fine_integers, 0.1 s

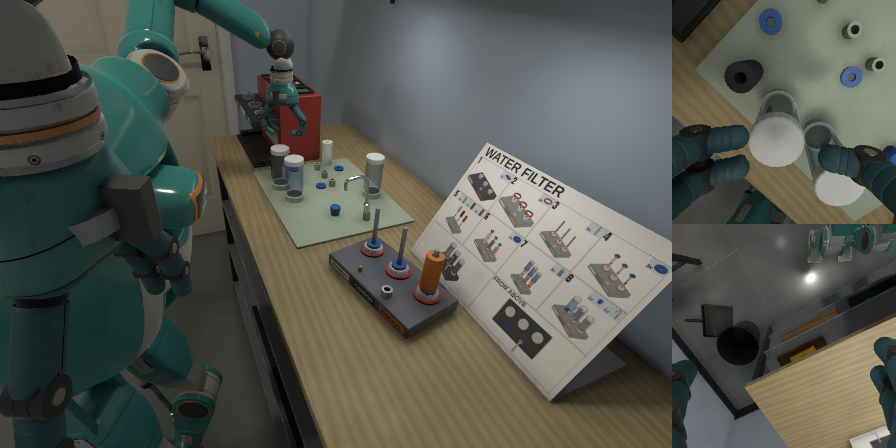R 260 -320 350, 0 0 -100, 0 100 0, 126, tips 0 -75 146, 12 74 147, -12 74 147. L 230 558 167, 1 0 -100, 95 -32 1, 45, tips 0 31 129, 12 -30 131, -12 -31 131. Base. Camera 398 -478 571, -1 83 -56, 100 4 5
26024,-31956,34974,19,31399,24,12610,0,-7490,14558,1152,7364,14673,-1151,7364,14674,23034,55825,16675,25416,18305,114,4460,0,3123,12933,1152,-3037,13055,-1151,-3058,13068,0,0,0

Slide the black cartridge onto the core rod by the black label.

26031,-31949,34975,19,31399,12,12610,0,-7487,14560,1152,7360,14675,-1151,7360,14675,20305,59546,14233,25466,18313,118,4451,0,3143,12935,1152,-3050,13051,-1152,-3073,13065,-2,2,-1
